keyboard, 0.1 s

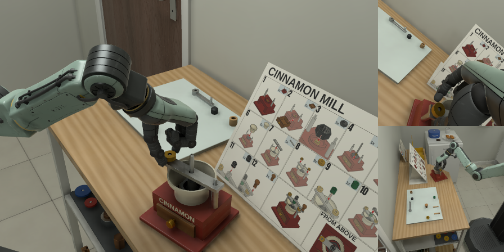R -44 521 686, 0 100 0, 81 0 58, 14, tips 10 34 148, 30 80 150, 8 54 83, -14 50 75. Base. Camera 668, 0 55 83, 100 0 0

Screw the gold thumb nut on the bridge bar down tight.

> x13 thumb 1 2 0 index 0 -2 0
